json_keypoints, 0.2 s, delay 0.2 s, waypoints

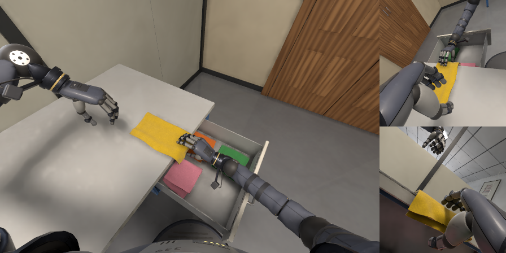R 477 39 785, 40 76 -51, 24 45 86, 77, tips 15 1 124, 21 93 125, 4 93 125, -12 93 122, -27 94 108. L 435 296 1018, -13 -3 -99, -20 98 -1, 40, tips 15 -19 124, 21 -74 125, 4 -75 125, -13 -75 122, -28 -77 109. Base. Head 2 52. Camera 125 3 1397, 62 2 -79, 4 -100 0
{"right": {"points": [429.1, -52.1, 846.2, 465.8, 17.4, 743.4, 489.0, 60.9, 826.7], "thumb": [14.5, 0.9, 124.4], "index": [20.8, 92.7, 125.3], "middle": [3.7, 92.8, 125.2], "ring": [-12.5, 93.2, 121.9], "little": [-27.5, 93.7, 107.5]}, "left": {"points": [450.6, 300.4, 1137.0, 428.5, 325.8, 1017.9, 440.8, 266.7, 1018.3], "thumb": [15.2, -19.2, 124.1], "index": [20.8, -74.4, 125.3], "middle": [4.2, -74.6, 125.0], "ring": [-12.7, -75.1, 121.7], "little": [-27.6, -77.0, 109.4]}, "base": [0.0, 0.0, 0.000], "head": [0.035, 0.906]}

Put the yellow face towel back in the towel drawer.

{"right": {"points": [436.6, -36.7, 847.9, 474.4, 33.9, 748.0, 496.1, 74.3, 824.5], "thumb": [15.5, 7.9, 124.4], "index": [20.8, 88.7, 125.3], "middle": [3.7, 90.8, 125.2], "ring": [-12.5, 91.2, 121.9], "little": [-27.4, 92.5, 107.6]}, "left": {"points": [450.5, 301.0, 1136.4, 428.4, 326.0, 1017.4, 440.6, 267.7, 1017.8], "thumb": [14.5, -20.0, 124.1], "index": [20.7, -74.7, 125.3], "middle": [4.3, -74.9, 125.0], "little": [-27.6, -77.3, 109.4]}, "base": [0.0, 0.0, 0.001]}
